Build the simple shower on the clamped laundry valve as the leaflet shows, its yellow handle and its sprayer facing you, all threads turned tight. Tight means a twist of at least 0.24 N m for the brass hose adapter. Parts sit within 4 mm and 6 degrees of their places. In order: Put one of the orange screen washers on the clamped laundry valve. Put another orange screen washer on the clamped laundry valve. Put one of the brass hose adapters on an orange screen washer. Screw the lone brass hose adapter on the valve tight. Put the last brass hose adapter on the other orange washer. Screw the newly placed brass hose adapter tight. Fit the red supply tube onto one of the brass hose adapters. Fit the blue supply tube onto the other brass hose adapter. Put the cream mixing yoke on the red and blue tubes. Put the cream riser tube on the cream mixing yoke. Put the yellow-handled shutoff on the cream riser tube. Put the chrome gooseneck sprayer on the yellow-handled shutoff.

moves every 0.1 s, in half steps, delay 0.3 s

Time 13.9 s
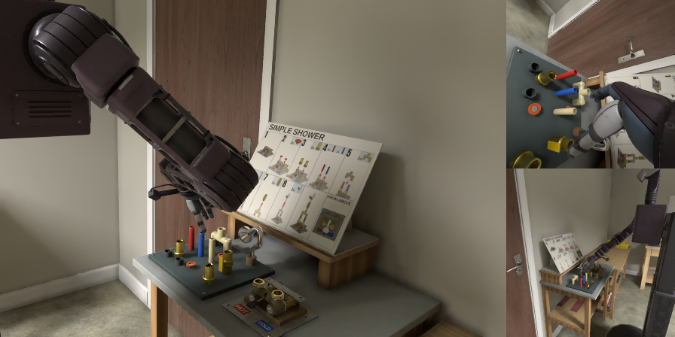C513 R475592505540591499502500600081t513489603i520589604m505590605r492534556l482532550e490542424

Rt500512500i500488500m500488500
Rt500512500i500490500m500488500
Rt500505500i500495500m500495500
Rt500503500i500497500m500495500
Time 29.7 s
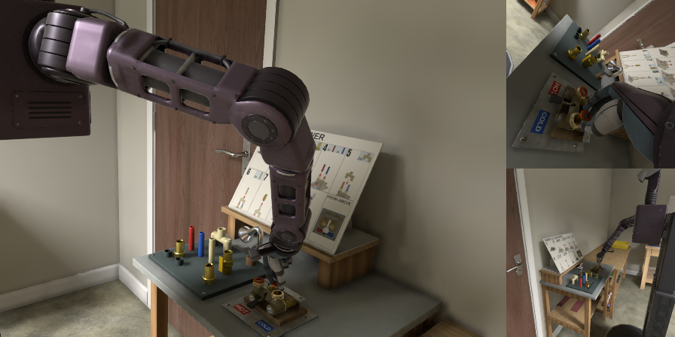C513 R519605454521598507467500594016t513524605i520554605m505553605r492534553l483533548e505508394

hold
R500502502
R500504502500500502500
R498508500
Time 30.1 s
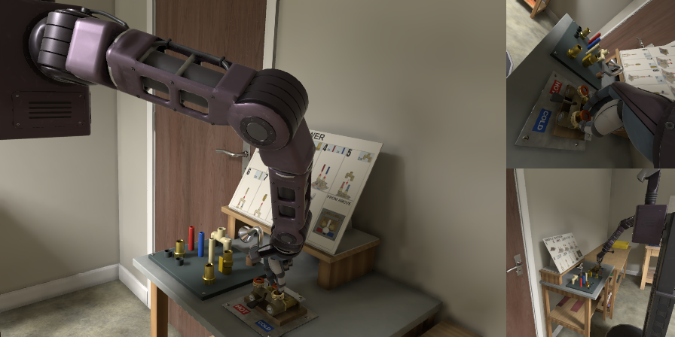C513 R519605454521598507468500595016t513525605i520554605m505553605r492534554l482533549e505508394

R498510500t500501500
R498514500
R498512502
R498510502
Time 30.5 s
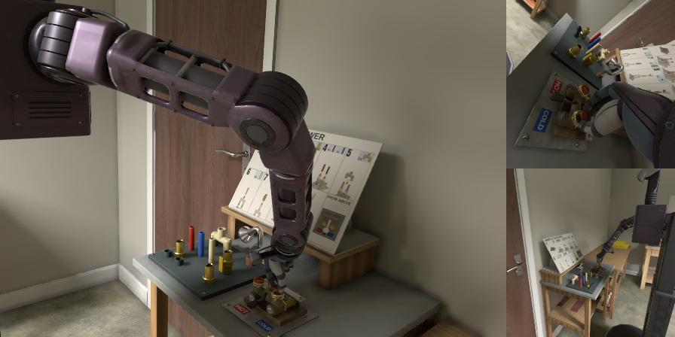C513 R519607454520598507468500595016t513525604i520554605m505553605r492534554l482533549e505509394

R498508502
hold
hold
hold
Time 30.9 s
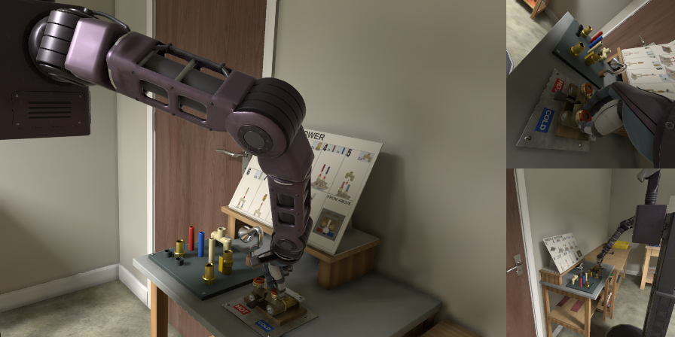C513 R519609454520598507468500595017t513524605i520554605m505553605r492534554l482533549e505511395

Rt500501500i500499500
Rt500501500i500499500
Rt500498500i500502500m500502500
Rt500496500i500504500m500505500
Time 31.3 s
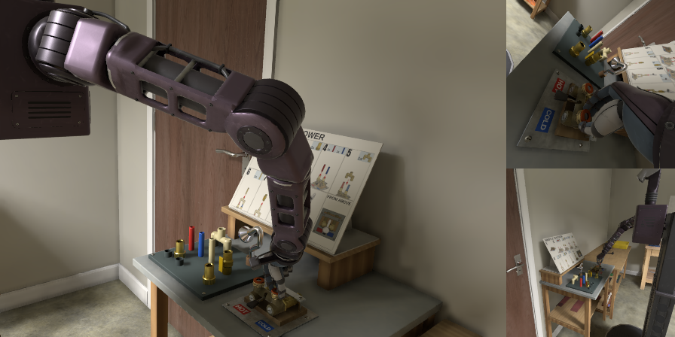C513 R519609454520598507468500595018t512523605i521555606m505553605r492534554l482533549e504512395

Rt500492500i500509500m500511500
Ri499507500r500500501l500500501
Rt500497500i499504500m500505500
hold
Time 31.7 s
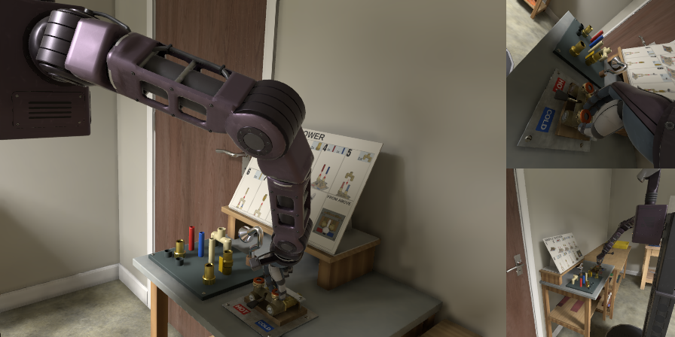C513 R519609454520598507468500595024t512520605i521557606m505556605r492534554l482533549e504512395

Rr500499501
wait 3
R498492500
R498482500
R498470500
R498460502
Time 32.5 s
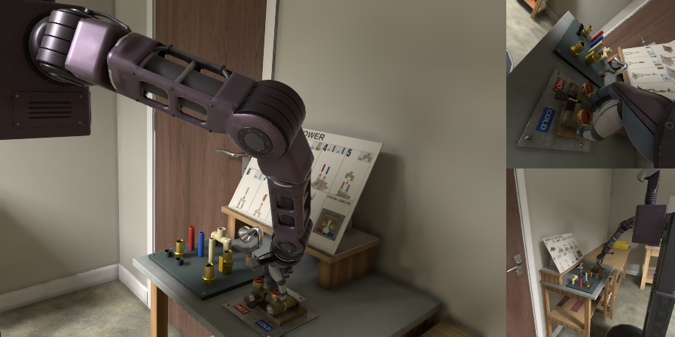C513 R519609454520598507468500595035t512516605i520563606m505563605r492534555l482533550e504512395

R498464502
hold
R498494500
hold
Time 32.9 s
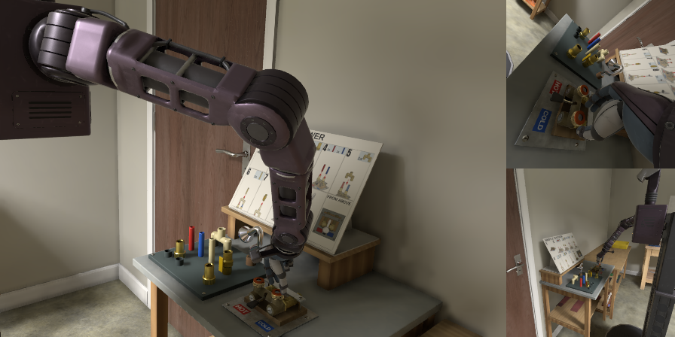C513 R519604454520598507468500595035t512516605i520563606m505563605r492533555l482533550e505507394

hold
R484500514500498502500t501498500i500502500m500502500
R465502529499496504500
R442504546497492508500
R427508555495490509500
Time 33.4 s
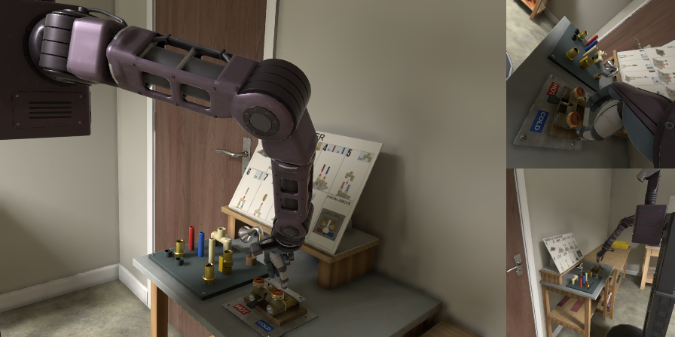C513 R519602454520598507468500595035t512516605i520563606m505563605r492533555l482533550e506505393

R415508566494488511500
R410508571494488513500
R408508573494488513500
R406510570494490513500
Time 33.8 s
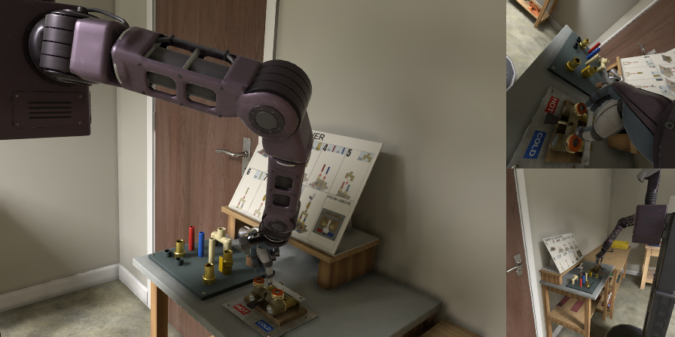C513 R510603461515599506463500593038t513514605i520565606m505565605r492533555l482533550e507505401

R415508564494490511500
R427508555496490510500
R445504542497492508500
R459504530
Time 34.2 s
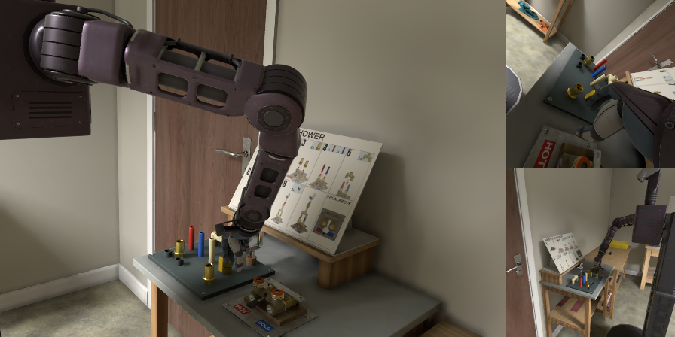C513 R492605475506600503456500590038t513514605i520565606m505565605r492533555l482533550e509507417

R479500515500498502500
R491500505
hold
hold
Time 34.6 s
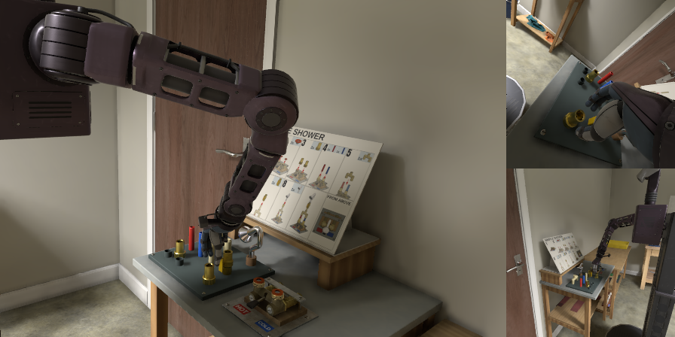C513 R481606485500600500452500588038t513514605i520565606m505565605r492533555l482533550e507509429

R498512500
R498526500
R498532500498500500500
R498528500
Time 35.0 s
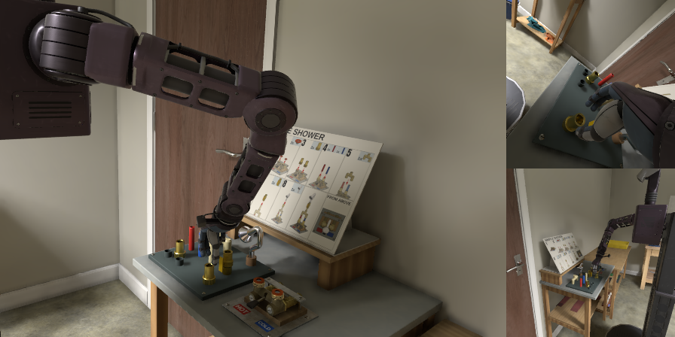C513 R480606485500600501451500587038t513514605i520565606m506565605r492533555l482533550e507509430

R498522500
R498518500
R498514500
R498508500
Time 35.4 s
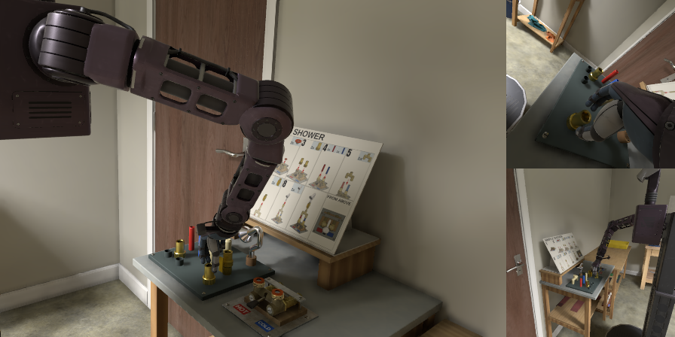C513 R480612485500600500451500587038t513514605i520565606m506565605r492533555l482533550e505513430

hold
hold
hold
Rt500507500i500494500m500495500
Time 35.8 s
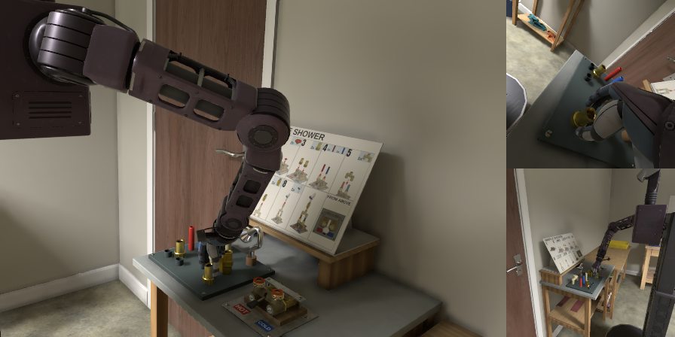C513 R480615485500600500451500587038t513514605i520565606m505565605r492533555l482533550e505516430

hold
Ri500494500m500495500
R498500502t500506500i500493500m500495500
Rt500506500i500494500m500495500
Ri500493500m500495500
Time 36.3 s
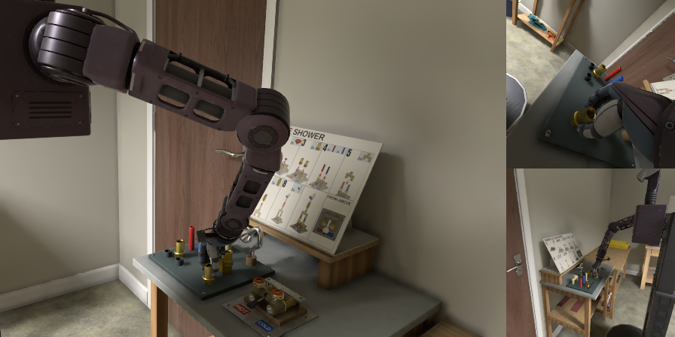C513 R480615485500600500451500587028t513519605i520560606m505560605r492533555l482533550e505516430

Rt500501499i500498499m500495500
Rm500495500
Rt500505499i499496499m500499500
Rt501513497i499493498m500498498r500500499
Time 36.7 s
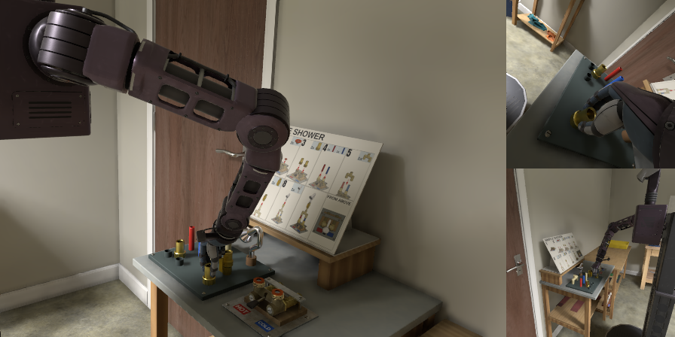C513 R480615485500600500451500587020t513523605i520555606m505555605r492533555l482533550e505516430

Rt501519495i499490498m499495497r500500497l500500498
Rt502520494i499489497m499493497
R498492500i498489497l501500498
R498482500r500500498l501501498
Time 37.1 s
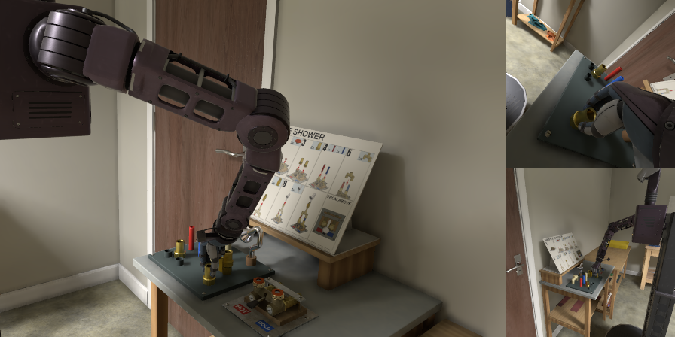C513 R480615485500600500451500587018t512523605i520554606m506554605r492533555l482533550e505516430

R505468495500492500500m500493497r500500498
R516458488500474500500i498488496r500500498l500500498
R529454482500456500500t504520493m500492497r500500498l500500498
R540458478500442500500r500500498e508452511
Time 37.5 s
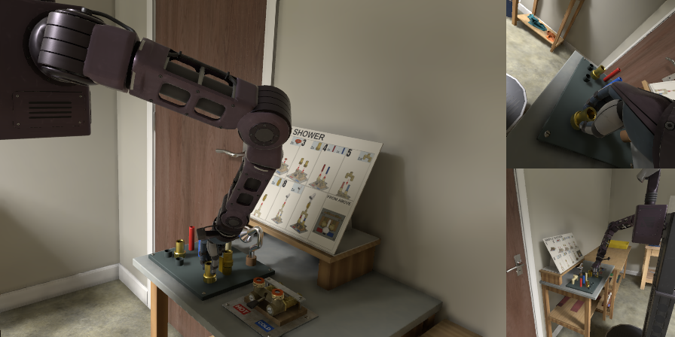C513 R480613485500600500451500587017t512525605i520554606m505553605r492533552l483534547e505515430

R547462473500436500500r500500498l500500498e506470501
R550468467498434500500e504486486
R550468467500432500500e502498484
R548474467498434500500r499501499l500501499e500510484
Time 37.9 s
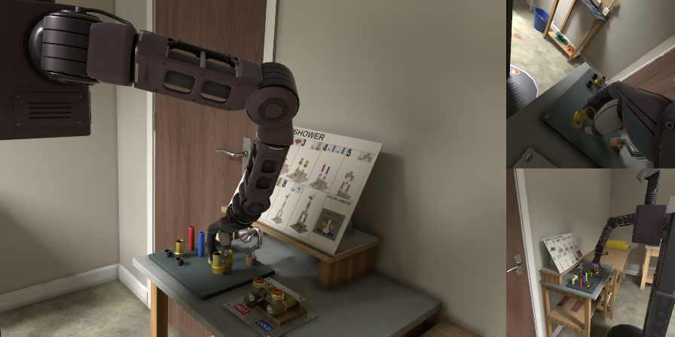C513 R486605481500600501427500568016t512525605i521554606m505553605r492533549l482534545e507506432

R549474469500434500500e500518490
R552476468498434498500e497520491
R552480466500434498500e497520504
R552488466498434500500i497487496r500501499e492514515
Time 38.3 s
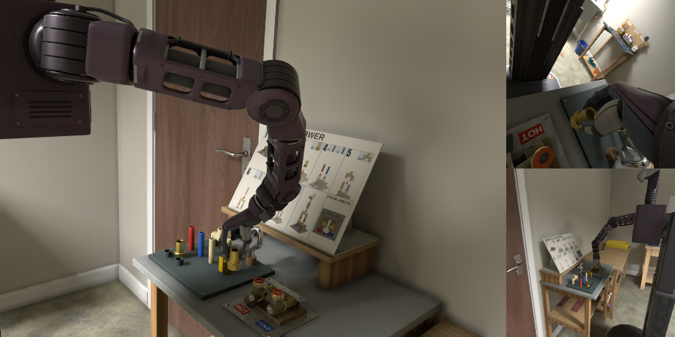C513 R496599474500600500404500529016t513525605i521554606m505553605r492534548l482534543e508505429

R541500472500446500500e492514523
R525516484498468500500
R507522493
R500514498
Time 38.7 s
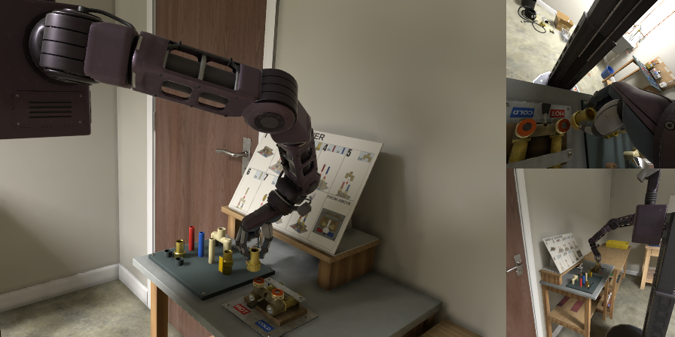C513 R507596467500600500401500485016t513525605i520554606m505553605r491535547l482535543e507508429

hold
hold
hold
R496504499500498500500
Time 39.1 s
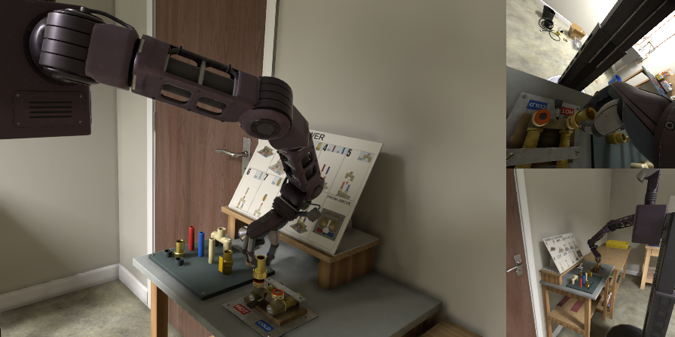C513 R510599466500600500403500477016t513525605i520554606m505553605r491535547l482535543e506511433

R494508497
R494512497
R496512499
R498510502
R498508502t502519494r500501500
